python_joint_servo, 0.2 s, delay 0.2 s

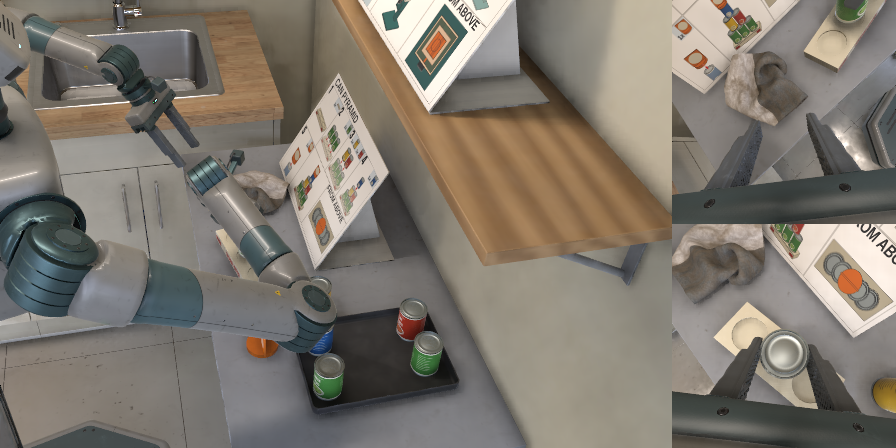R joints 59 13 -79 121 -143 96 66, 520 84 99, 43 24 -87, 49 -87 0, 57. L joints 37 85 -50 137 -114 55 4, 474 352 151, 44 -28 -86, -74 -65 -17, 60. Torso joints 776. Base. Camera 7 -1086 1225, 40 64 -65, 87 -49 6
right.servo_j([1.033, 0.228, -1.384, 2.107, -2.503, 1.679, 1.149])
right.gripper.move(0.057)
left.servo_j([0.647, 1.480, -0.873, 2.398, -1.997, 0.967, 0.075])
left.gripper.move(0.060)
torso.move(0.776)
base.move(0.000, 0.000, 0.000)

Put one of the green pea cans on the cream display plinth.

right.servo_j([1.022, 0.226, -1.395, 2.097, -2.520, 1.666, 1.148])
right.gripper.move(0.047)
left.servo_j([0.647, 1.481, -0.873, 2.397, -1.996, 0.966, 0.074])
